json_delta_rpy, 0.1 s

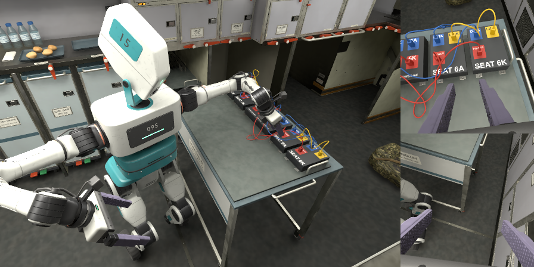R 428 -229 1066, 6 63 -78, 99 -10 0, 128. L 379 526 1000, 15 52 -84, 96 -28 0, 45. Base. Camera 844 -325 1728, -59 48 -64, 62 78 1

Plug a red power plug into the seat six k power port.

{"done": true}
